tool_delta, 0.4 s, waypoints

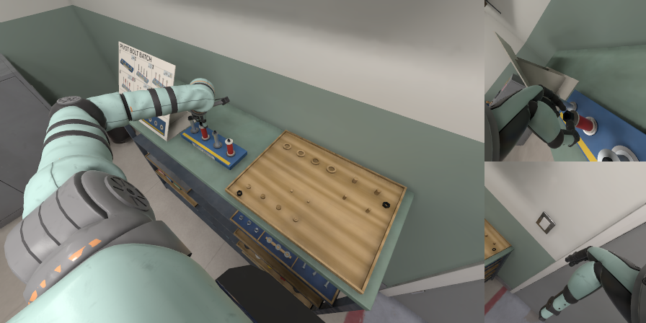R 505 72 -25, 0 100 0, 64 0 76, 81, tips 13 -10 103, 18 89 104, 3 90 105. L -184 485 585, 0 100 0, 60 0 -80, 13, tips 14 -21 91, 14 -57 92, 5 -37 62. Base. Head 40 47. Camera 580, -4 77 63, 100 6 0

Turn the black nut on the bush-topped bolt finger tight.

R500501500500500500500 L501500501500500500493t500495500i501506500m500500499 B500500500
